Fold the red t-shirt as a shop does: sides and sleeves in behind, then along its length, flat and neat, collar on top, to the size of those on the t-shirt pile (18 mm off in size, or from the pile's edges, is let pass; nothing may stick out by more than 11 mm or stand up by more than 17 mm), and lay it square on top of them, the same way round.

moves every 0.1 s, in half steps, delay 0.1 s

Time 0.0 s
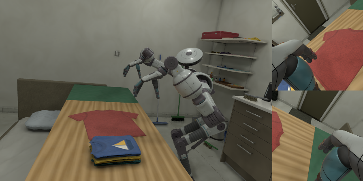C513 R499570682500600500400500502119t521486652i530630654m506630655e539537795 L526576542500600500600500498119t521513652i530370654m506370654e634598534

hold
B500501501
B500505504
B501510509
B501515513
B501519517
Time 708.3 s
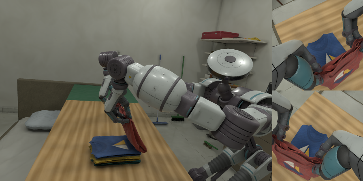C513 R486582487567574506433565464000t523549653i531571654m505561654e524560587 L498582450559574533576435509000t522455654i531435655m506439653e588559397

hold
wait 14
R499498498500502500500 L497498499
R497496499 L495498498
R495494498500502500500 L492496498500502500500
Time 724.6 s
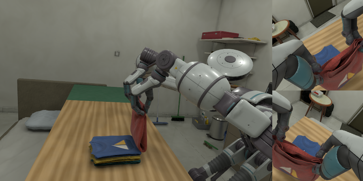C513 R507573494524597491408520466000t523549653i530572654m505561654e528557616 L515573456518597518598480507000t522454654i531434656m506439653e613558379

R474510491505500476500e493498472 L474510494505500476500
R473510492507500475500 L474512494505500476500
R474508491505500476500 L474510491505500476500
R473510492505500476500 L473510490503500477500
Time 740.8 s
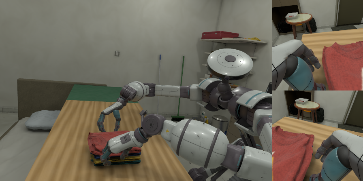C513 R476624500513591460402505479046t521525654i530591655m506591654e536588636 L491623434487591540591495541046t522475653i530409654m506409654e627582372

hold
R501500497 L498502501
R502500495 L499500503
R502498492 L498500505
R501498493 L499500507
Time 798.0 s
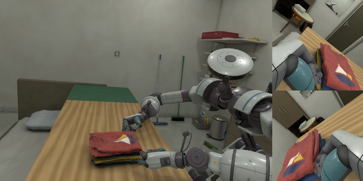C513 R506624498503537407401514502000t530555600i526560654m508555594e559613658 L522622444454537581583486554000t530445600i526440654m508446593e670586364

R502500499
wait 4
R500498500
R502496499
R503494501
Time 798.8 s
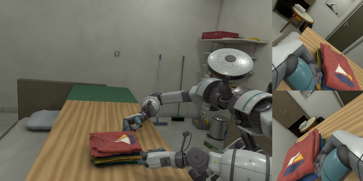C513 R506624497504537407401514502000t530555600i526560654m508555594e559613658 L522622444454537581583486554000t530445600i526440654m508446593e670586364

R504496500
R504496500
R505498502
R504498502
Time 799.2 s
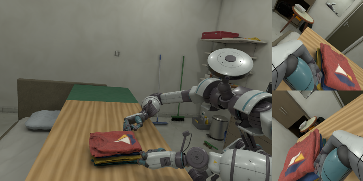C513 R507623497504537407401514502000t530555600i526560654m508555594e558613658 L522622444454537581583486554000t530445600i526440654m508446593e670586364

R504500502
hold
R503500501
hold
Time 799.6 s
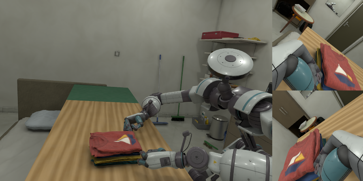C513 R508623498503537407401514502000t530555600i526560654m508555594e559613659 L522622444454537581583486554000t530445600i526440654m508446593e670586364

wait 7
R501500502
R502500503
R503500505
R503502505
R501502506
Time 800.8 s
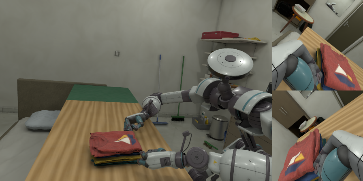C513 R508623498503537407401514502000t530555600i526560654m508555594e559613659 L522622444454537581583486554000t530445600i526440654m508446593e670586364

R501502506
R501502506
R500502504
R498502505
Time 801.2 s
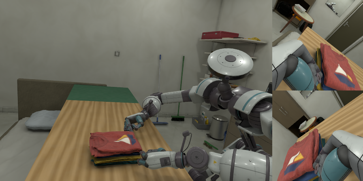C513 R508623500503537407401514502000t530555600i526560654m508555594e560613661 L522622444454537581583486554000t530445600i526440654m508446593e670586364

R498502505
R498502505
hold
hold
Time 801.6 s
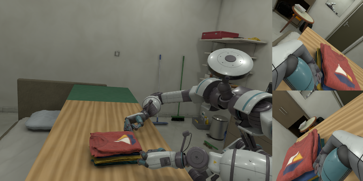C513 R508624501504537407401514502000t530555600i526560654m508555594e561612661 L522622444454537581583486554000t530445600i526440654m508446593e670586364

hold
hold
R496494521e507480517 L502486492499502498500
R491486537503500501500e512464530 L503470485495504496500
R487474537509498500500e503448526 L501458481490506494500
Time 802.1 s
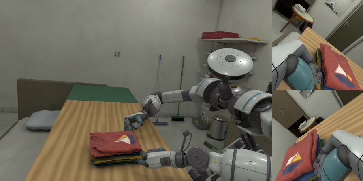C513 R507623503503537407401514502000t530555600i526560654m508555594e561611663 L522620443455538581584486553000t530445600i526440654m508446593e670585364

R483468523515494498500e488442511 L497456483488508491500
R478460510519490496500e475432500 L490454483484510488500
R475454505523488496500 L485452486479512484500
R471442502528486496500 L480448489478514482500
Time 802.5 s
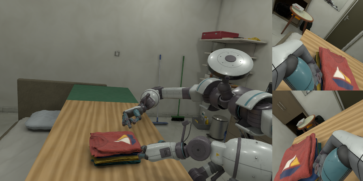C513 R504617508508546412401515499000t530555600i526560654m508555594e560600666 L521612439463548579586485549000t530445600i526440654m508446593e670578363

R470436503529484495500 L476446491477516481500
R467430503530484497500 L472446491475516480500
R465428499532482496500e456430458 L468444493473518481500
R464428497532482496500e453432451 L465440495473518481500
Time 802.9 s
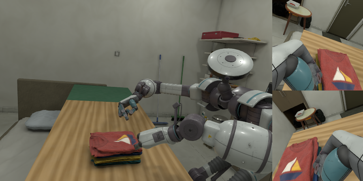C513 R498604509519563424402519491000t530555600i526560654m508555594e553586662 L517601437479565573588480543000t530445600i526440654m508446593e660575364

R463430496533480497500e453436446 L463440496471520482500
R463436491532478500500 L462442498472522484500e412458520
R461436488533476502500 L462442501473522485500e413456524
R460438482531478503500 L459442500472522488500e413458529
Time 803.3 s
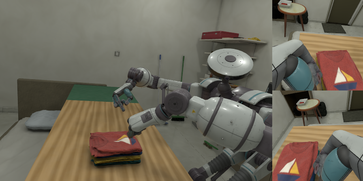C513 R491591508530577444404523481000t530555600i526560654m508555594e543573651 L510590436498579562591476533000t530445600i526440654m508446593e642568367

R462444478530478504500 L459450500472522488500e413458533
R462446473528478505500 L456450500475522489500
R462450473527478503500 L457454501475520489500
R463454471527480503500 L458458503476518491500
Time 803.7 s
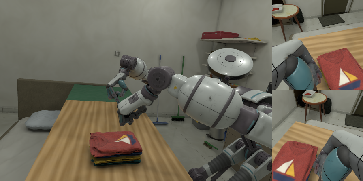C513 R484580505535587466408526471000t530555600i526560654m508555594e535562635 L503580435514588546594473523000t530445600i526440654m508446593e625559373

R467458470525482504500 L461460504479518491500
R470464471523484503500 L465464504482516492500
R474468474518486504500 L468468504483514494500
R476474477515488503500 L470472503485512495500
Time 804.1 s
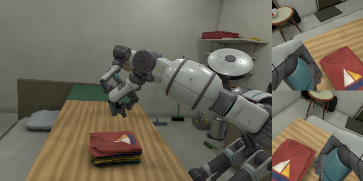C513 R477572500537592486412530464000t530555600i526560654m508555594e529552617 L495572435525592531594470516000t530445600i526440654m508446593e610551382

R480478481514490504500 L474478503488510495500
R489488488508494502500 L485488502492506498500
hold
hold
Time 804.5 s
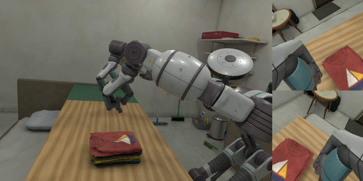C513 R474568497537593496414532461000t530555600i526560654m508555594e528547606 L491568435529593523594468512000t530445600i526440654m508446593e602547388

R500498500
hold
hold
Rt502502501i499505501m500500501
Rt516515508i496538505m499502520
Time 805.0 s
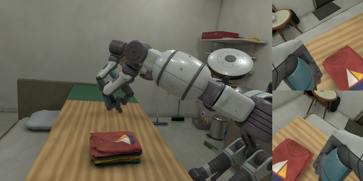C513 R474568497536593495414532461000t530555600i526560654m508555594e528547606 L491568435529593523594468512000t530445600i526440654m508446593e602547388

Rt531534510i501577496m497533553
Rt537547502i510598471m497597552
Rt528551488i510572466m499620514
Rt511541480i510535475m501595475
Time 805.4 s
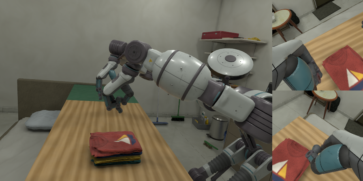C513 R474568497536593495414532461008t562587612i527638650m505594652e528547606 L491568435529593523594468512000t530445600i526440654m508446593e602547388

Rt497525482
Rt496509491i504505494m501513487
Rt497501500i502505494m500503496
R507504501499498503500
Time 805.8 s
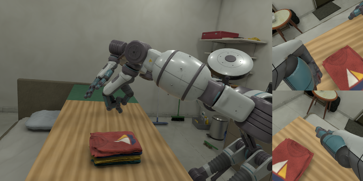C513 R474568497536593495414532461032t573628591i537673624m506689627e528547606 L491568435529593523594468512000t530445600i526440654m508446593e602547388

R522510502498492505500
R537518500495488507500t501500500e503512533
R546522499494484510500e507514540
R550526499493482511500t500501499
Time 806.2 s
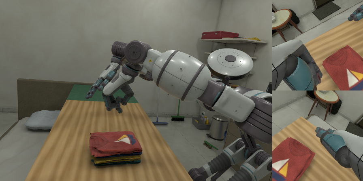C513 R477570497533594496414528457035t572627592i538677619m506689626e528549610 L491568435529593523594468512000t530445600i526440654m508446593e602547388

R550530499494480513500
R553534500492478514500
R556538498490476515500
R556544501490474515500
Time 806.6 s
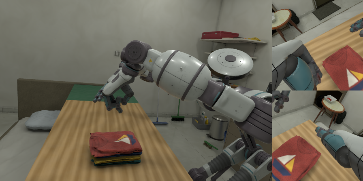C513 R487576497524597495419517444035t573628592i538677619m506690626e530554619 L491568435529593523594468512000t530445600i526440654m508446593e602547388

R556546501491472517500e513536548
R553550500489472518500e515536547
R548554500489472518500 L500500500
R542558501489470518500
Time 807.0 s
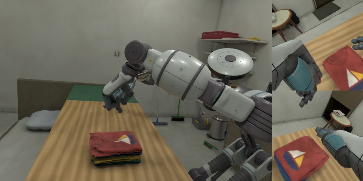C513 R498585496513599492430503428035t573628592i538677619m506690626e532561629 L491568435529593523594468512000t530445600i526440654m508446593e602547388

R538558502488470519500
R532560500488470519500
R526562501488470519500
R522562502489470518500e520544535
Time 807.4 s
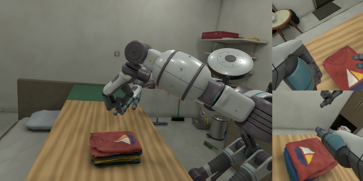C513 R506597496501599485448488416035t573628592i538677619m506690626e536572638 L491568435529593523594468512000t530445600i526440654m508446593e602547388

R514560504489472518500e521540532
R507560501490474515500e518540527
R500558496487476510500e515544519
R496558489487476505500
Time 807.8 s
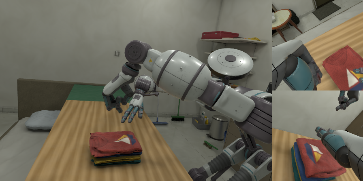C513 R509609496493597477468476408035t573628592i538677619m506690626e540581644 L491568435528593523594468512000t530445600i526440654m508446593e602547388

R493556483488478502500
R493554479489482501500
R492548477491484500500
R491542480491484500500
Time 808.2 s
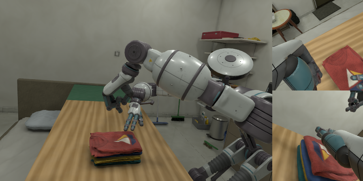C513 R508621493494595468484467407035t573628592i538677619m506690626e541590645 L491568435529593523594468512000t530445600i526440654m508446593e602547388

R489536481491486500500
R491532489496492500500
R494526494498496501500e499510494
R499520498
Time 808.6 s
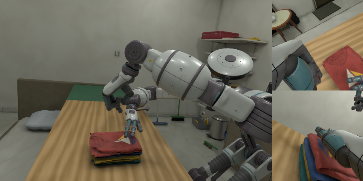C513 R506628489497593463493462408035t573628592i538677619m506690626e541597641 L491568435529593523594468512000t530445600i526440654m508446593e602547388

R500516500
R500516500
R500516500
R500514500
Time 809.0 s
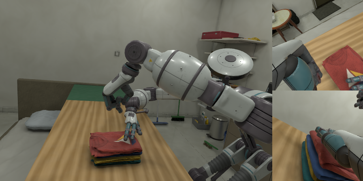C513 R506632489497593462493462408035t573628592i538677619m506690626e541598641 L491568435529593523594468512000t530445600i526440654m508446593e602547388

R502514499
R502512499
R500510500
R500506500
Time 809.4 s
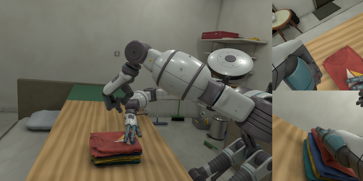C513 R506635489497593462493462408035t573628592i538677619m506690626e541600641 L491568435529593523594468512000t530445600i526440654m508446593e602547388

R500504500
R500502500
R500502500
hold
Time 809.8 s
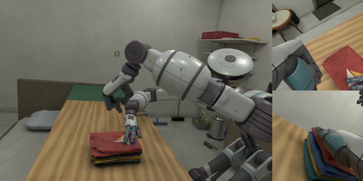C513 R506636489497593462493462408035t573628592i538677619m506690626e542600641 L491568435529593523594468512000t530445600i526440654m508446593e602547388

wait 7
R502504499498500501500
R502508499496500500500
R500512500496500500500
R499510498496500500500
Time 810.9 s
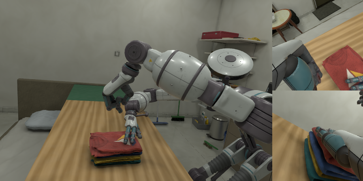C513 R507637488497592461493461408035t573628592i538677619m506690626e542601641 L491568435529593523594468512000t530445600i526440654m508446593e602547388

R499510498496500500500
R499508498
hold
hold
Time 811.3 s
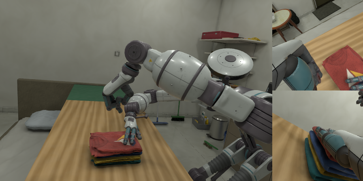C513 R506639488497591459493458409035t573628592i538677619m506690626e543603642 L491568435529593523594468512000t530445600i526440654m508446593e602547388

hold
R502498499
R502494499
R500490500
R498486501
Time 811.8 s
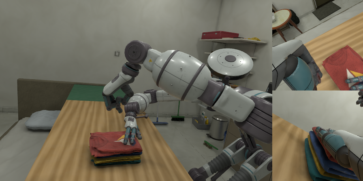C513 R506638488497591458493458409035t573628592i538677619m506690626e543603642 L491568435529593523594468512000t530445600i526440654m508446593e602547388

R500482500
R500476500e497482502
R500468504502500499500
R500460509
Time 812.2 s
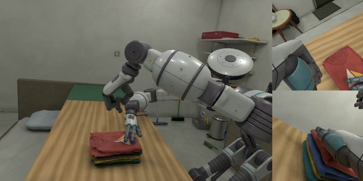C513 R506634488497591459494458409035t573628592i538677619m506690626e542601642 L491568435529593523594468512000t530445600i526440654m508446593e602547388

R502454515504500500500
R500450521507500501500
R501450527509502500500
R503452533508506498500e503458521
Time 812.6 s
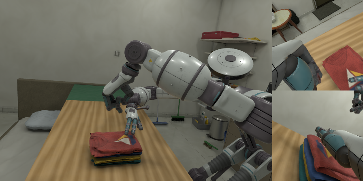C513 R506625492497592462493462408035t573628592i538677619m506690626e542596644 L491568435529593523594468512000t530445600i526440654m508446593e602547388

R503452542510508497500
R504452551510508497500
R505454557511506499500
R505460562511508499500
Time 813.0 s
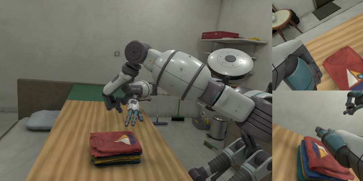C513 R507615501496595468488468406035t573628592i538677619m506690626e544588649 L491568435529593523594468512000t530445600i526440654m508446593e602547388

R504464564511508499500
R504472567510508497500e530470545
R505478566508506498500e532472544
R506486563508504498500
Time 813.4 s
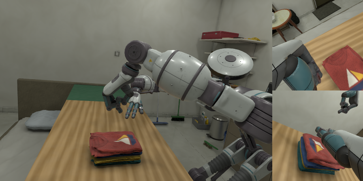C513 R508608515495597475482475405035t573628592i538677619m506690626e549582658 L491568435529593523594468512000t530445600i526440654m508446593e602547388

R504492555506504499500
R502494545506504499500
R501498527
hold
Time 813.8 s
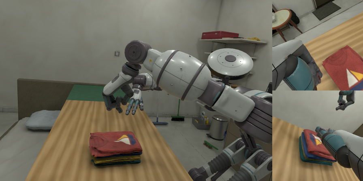C513 R509606525495598479480479405035t573628592i538677619m506690626e555579666 L491568435529593523594468512000t530445600i526440654m508446593e602547388

hold
hold
R498506497500498500500
R496510493
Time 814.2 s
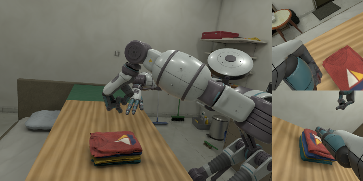C513 R509606526496598479480479404035t573628592i538677619m506690626e556579666 L491568435529593523594468512000t530445600i526440654m508446593e602547388

R493516488500496500500
R491518484498494501500
R493522483497492499500
R493526483497492499500
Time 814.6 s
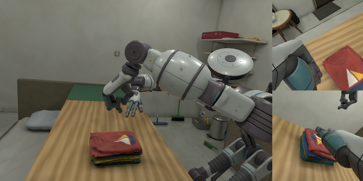C513 R507610523496598479483478404035t573628592i538677619m506690626e554580664 L491568435529593523594468512000t530445600i526440654m508446593e602547388

R491530484498492501500
R492534486498492501500e490512487
R495536487498492501500
R494538490498492501500
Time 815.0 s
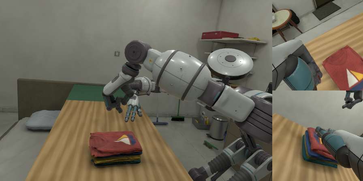C513 R506616520498597477489477403035t573628592i538677619m506690626e552584661 L491568435529593523594468512000t530445600i526440654m508446593e602547388

R495540491498492501500
R496540493498492501500
R499540494500492500500
R498538497500494500500
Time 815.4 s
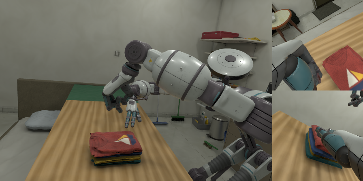C513 R505624518498597476495476403035t573628592i538677619m506690626e551588660 L491568435529593523594468512000t530445600i526440654m508446593e602547388

R499538498
R500536500e503508501
R502530499
R500524500
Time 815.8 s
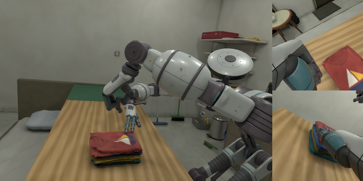C513 R505632518499597476497476403035t573628592i538677619m506690626e551591659 L491568435529593523594468512000t530445600i526440654m508446593e602547388

R500516500
hold
R500500500
hold
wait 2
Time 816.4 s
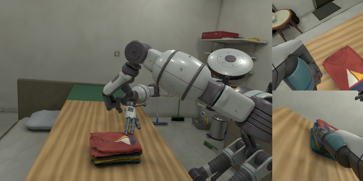C513 R505634518499597476496476403035t573628592i538677619m506690626e551592659 L491568435529593523594468512000t530445600i526440654m508446593e602547388

R499500503
R498500505
R498500505
R498502505
R499502507
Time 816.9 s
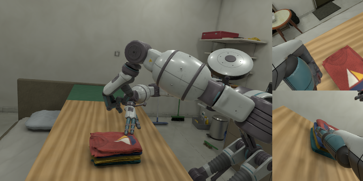C513 R505634519499597476496476403035t573628592i538677619m506690625e552592659 L491568435529593523594468512000t530445600i526440654m508446593e602547388

R499500507
R501500506
R500500504
R500500504m500499501
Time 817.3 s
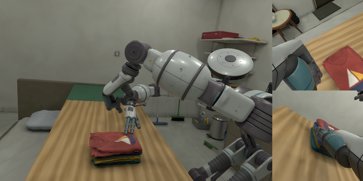C513 R505634520499597476496476403035t573628592i538677619m506690625e552592660 L491568435529593523594468512000t530445600i526440654m508446593e602547388

R498500505
hold
hold
hold
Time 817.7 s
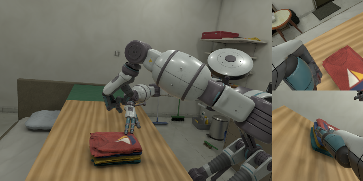C513 R505634521499597476496476403035t573628592i538677619m507689626e553592661 L491568435529593523594468512000t530445600i526440654m508446593e602547388

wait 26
Rm501499501
hold
hold
Rm500500501
hold
hold
R499500503m499499501
R500500504m499500500
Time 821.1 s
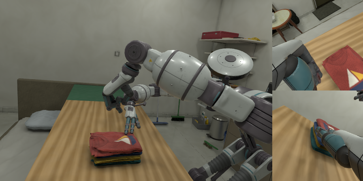C513 R505634521499597476496476403035t573628592i538677619m507690626e553592661 L491568435529593523594468512000t530445600i526440654m508446593e602547388

R500502504
R499500503m500499501
R499496503m500499500
R499492503m500499500
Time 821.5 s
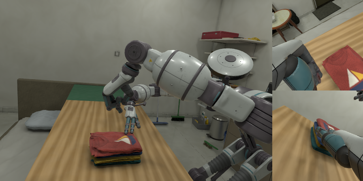C513 R505634521499597476496476403035t573628592i538677619m506690626e553592661 L491568435529593523594468512000t530445600i526440654m508446593e602547388

R500488500m500499500
R498478501
R495462503m500501500
R491450505502502499500m500501500e496476500
